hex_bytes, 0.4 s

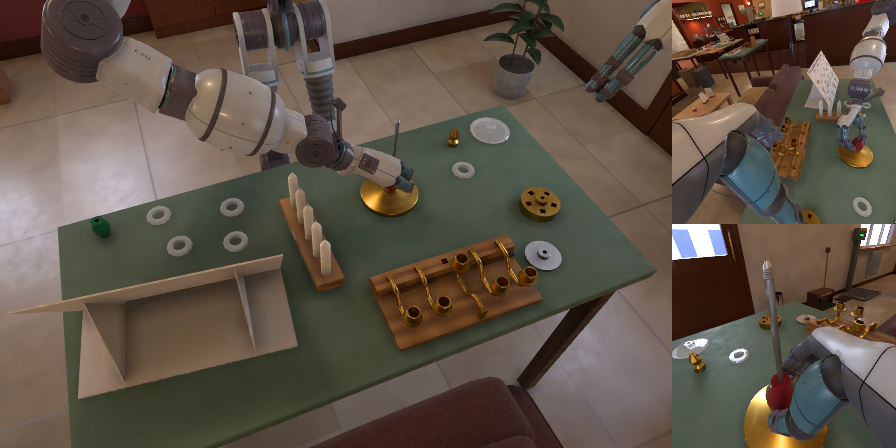R 128 867 823, 31 82 48, 86 -2 -52, 42, tips 22 25 153, 34 87 155, 9 87 154. L 497 539 780, -28 94 20, 59 0 80, 119, tips 22 14 152, 30 -130 154, 6 -130 154. Base. Camera 941, 0 79 62, 100 0 0

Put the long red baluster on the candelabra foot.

800800800800800800C5B8008008008008008008008008008008008008008008004808008008007928027F281BB94537800800800
